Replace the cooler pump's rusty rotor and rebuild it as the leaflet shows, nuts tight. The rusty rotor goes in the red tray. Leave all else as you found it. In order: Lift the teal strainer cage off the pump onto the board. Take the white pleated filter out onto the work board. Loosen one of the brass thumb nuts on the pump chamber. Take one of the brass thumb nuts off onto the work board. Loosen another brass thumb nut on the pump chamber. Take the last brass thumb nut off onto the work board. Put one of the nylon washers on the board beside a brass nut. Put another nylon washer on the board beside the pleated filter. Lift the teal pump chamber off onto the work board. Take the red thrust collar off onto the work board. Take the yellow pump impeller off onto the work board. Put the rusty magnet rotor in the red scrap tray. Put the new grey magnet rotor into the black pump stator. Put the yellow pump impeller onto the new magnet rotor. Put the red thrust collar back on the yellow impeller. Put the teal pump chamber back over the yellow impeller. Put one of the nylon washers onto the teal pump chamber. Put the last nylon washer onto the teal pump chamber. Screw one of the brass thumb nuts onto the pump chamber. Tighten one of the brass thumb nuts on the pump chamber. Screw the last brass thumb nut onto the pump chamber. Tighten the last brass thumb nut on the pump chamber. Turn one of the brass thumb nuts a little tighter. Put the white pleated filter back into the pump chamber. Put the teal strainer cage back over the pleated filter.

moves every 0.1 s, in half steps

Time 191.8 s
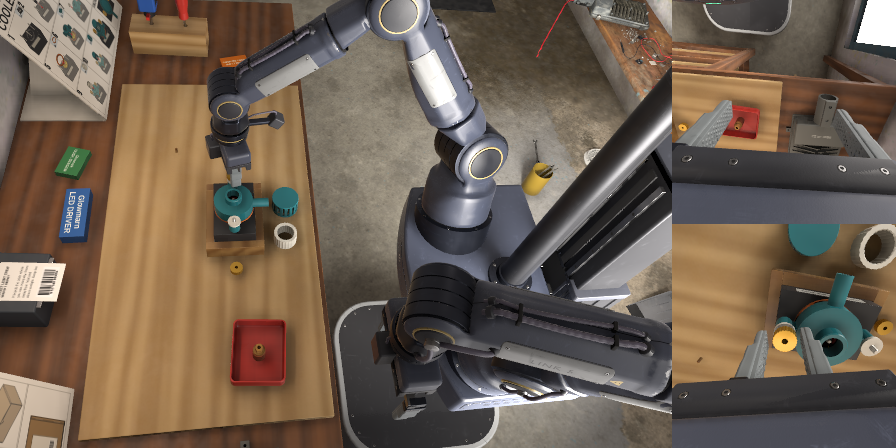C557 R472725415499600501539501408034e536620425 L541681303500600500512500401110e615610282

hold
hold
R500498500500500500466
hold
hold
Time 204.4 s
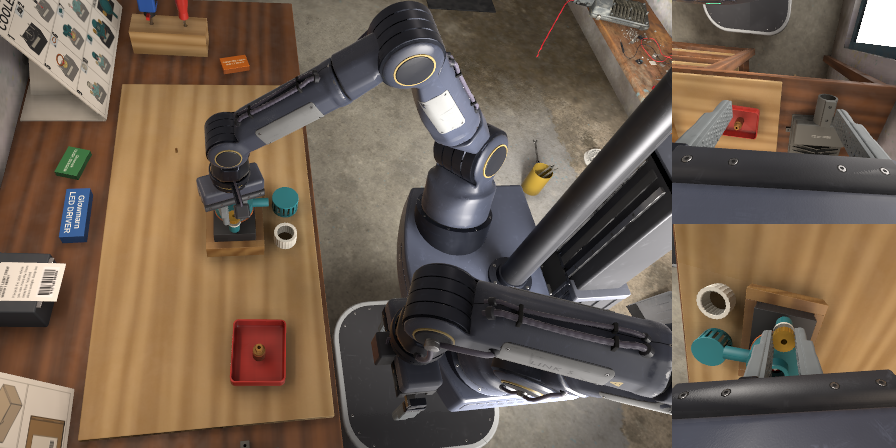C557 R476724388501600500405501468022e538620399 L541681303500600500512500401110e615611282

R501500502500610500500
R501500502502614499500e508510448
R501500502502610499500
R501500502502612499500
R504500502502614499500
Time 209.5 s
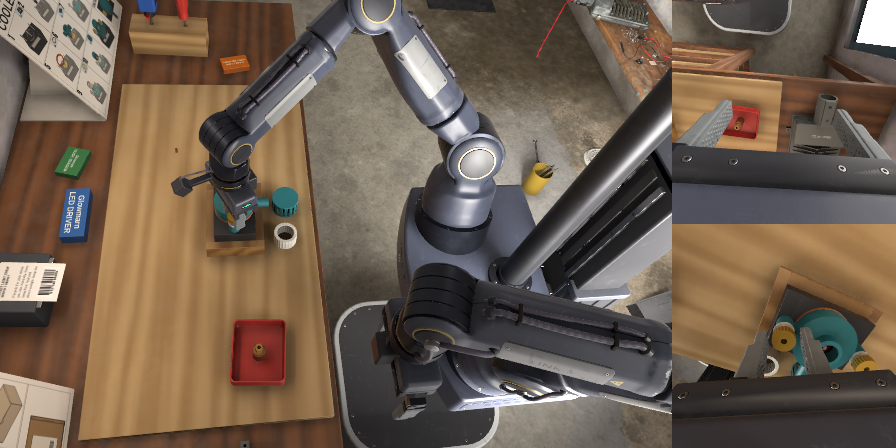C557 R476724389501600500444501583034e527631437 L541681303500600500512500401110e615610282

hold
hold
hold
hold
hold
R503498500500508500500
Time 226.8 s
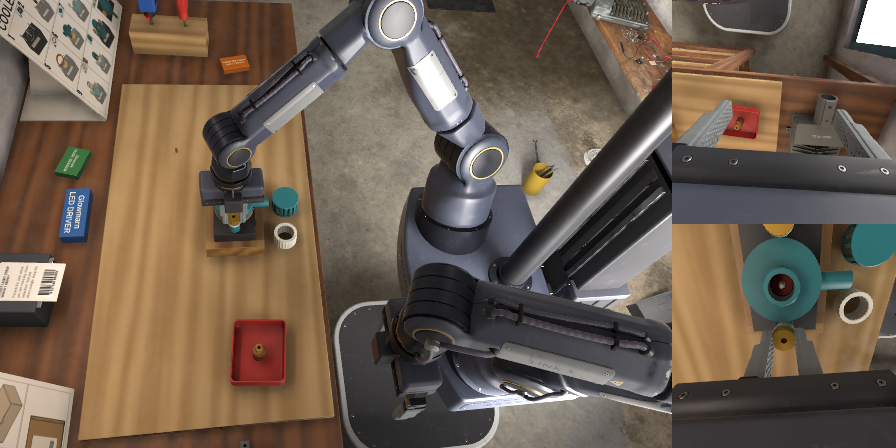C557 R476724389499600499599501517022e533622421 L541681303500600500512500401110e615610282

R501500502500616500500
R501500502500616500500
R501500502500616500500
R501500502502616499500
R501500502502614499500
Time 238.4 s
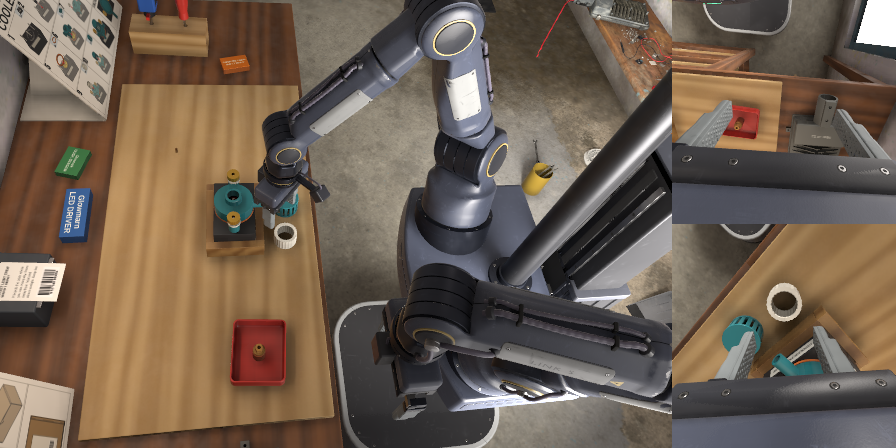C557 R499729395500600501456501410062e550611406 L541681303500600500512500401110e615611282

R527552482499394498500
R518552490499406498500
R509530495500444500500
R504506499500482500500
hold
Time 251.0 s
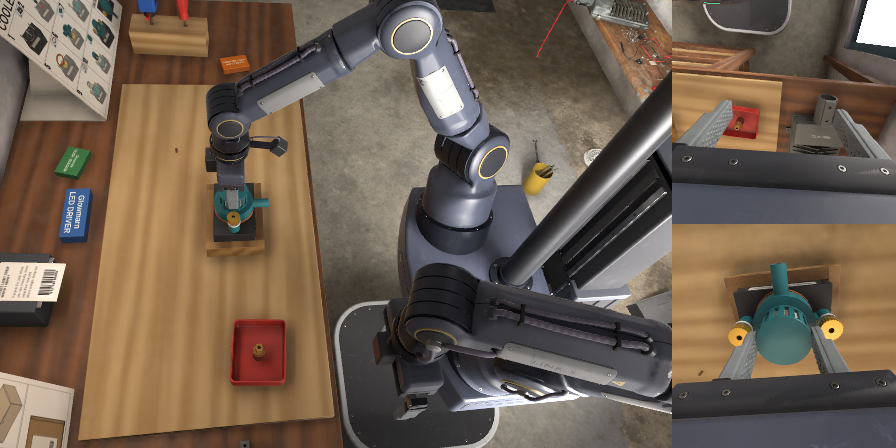C557 R474721402499600501510501401056e538618413 L541681303500600500512500401110e615610282

hold
hold
R501514502
R501502502
R501498502
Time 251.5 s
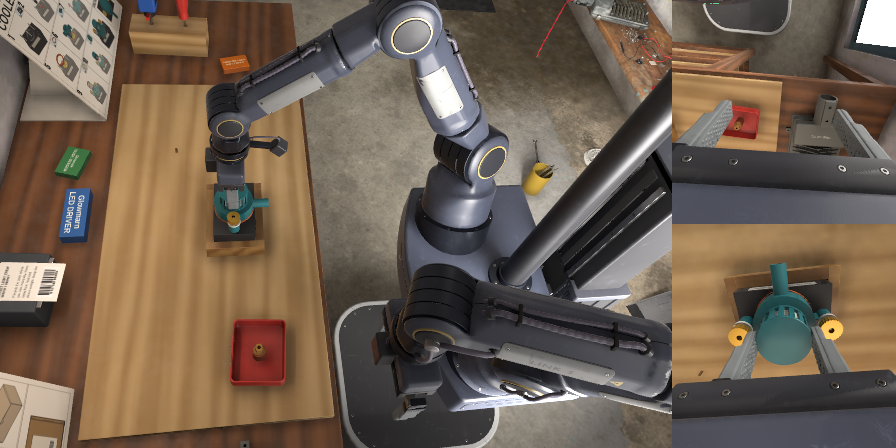C557 R474721402499600501510501401056e538618413 L541681303500600500512500401110e615611282

R501494502
hold
hold
R500496500
R500498500500500500523
R500500500
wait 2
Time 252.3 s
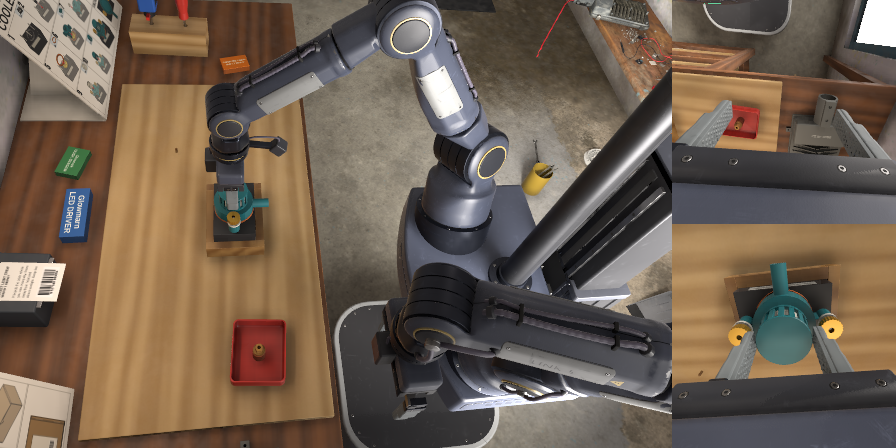C557 R474721402499600501510501401068e538618413 L541681303500600500512500401110e615611282

hold
hold
hold
hold
R503472500
R508448506500500500513
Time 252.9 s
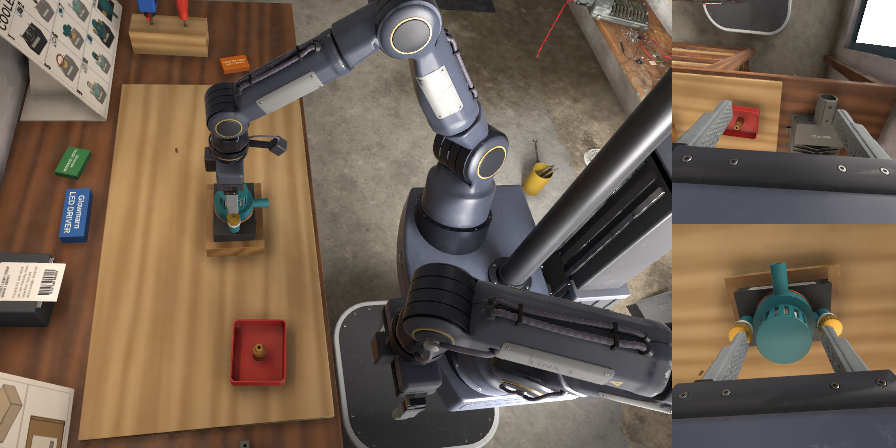C557 R474719402500600501510501401079e539617413 L540681303500600500512500401110e615611282

R532444531
R558450556500498500527
R572456570
R578464573500500500529
R577468571
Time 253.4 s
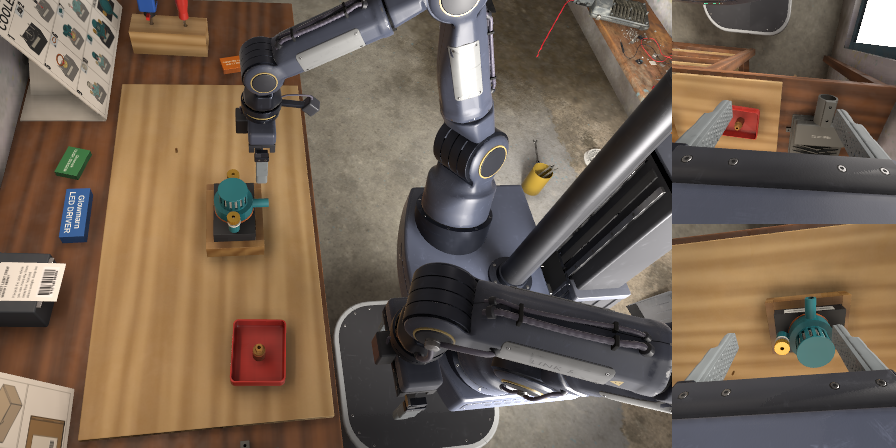C557 R489706416499600501511501401109e557609426 L541681303500600500512500401110e615611282

R574472571
R566482562
R552492548
R531496527
hold
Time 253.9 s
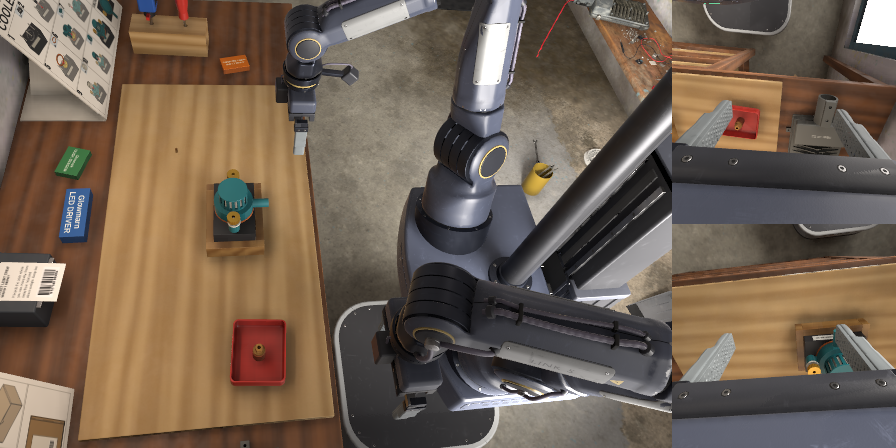C557 R503702430499600501510501401109e573607437 L541681303500600500512500401110e615611282

hold
hold
hold
hold
hold
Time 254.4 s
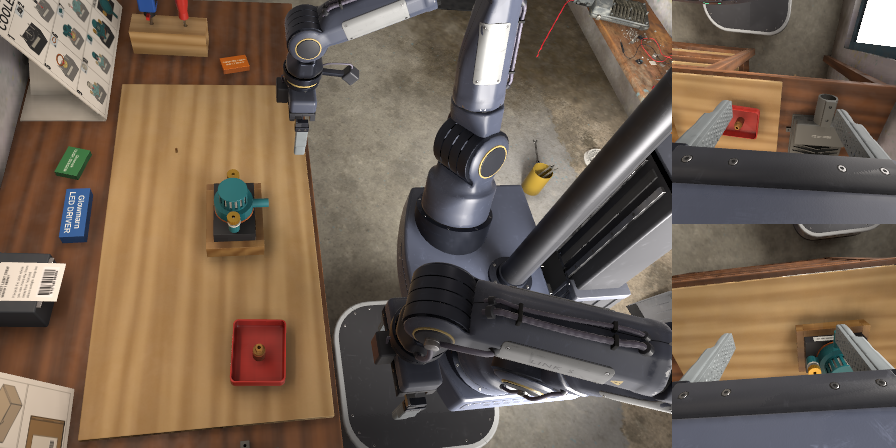C557 R504702430500600501511501401109e573607437 L541681303500600500512500401110e615611282

hold
hold
hold
hold
hold
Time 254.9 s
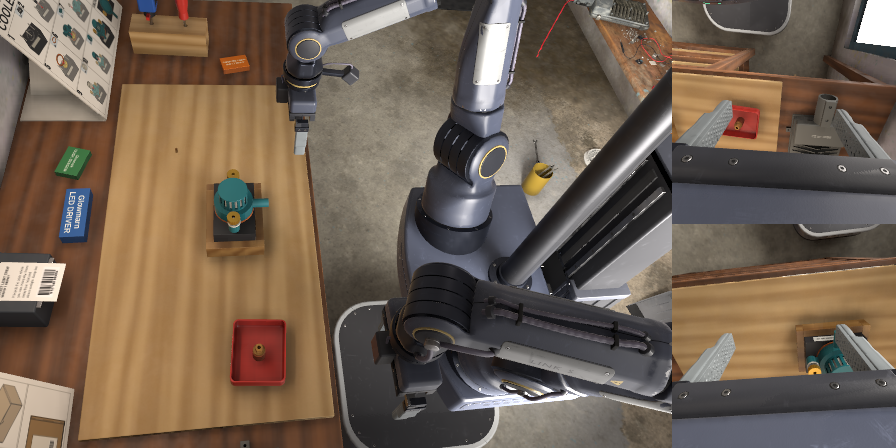C557 R504702430500600501510501401109e573607437 L541681303500600500512500401110e615611282

done
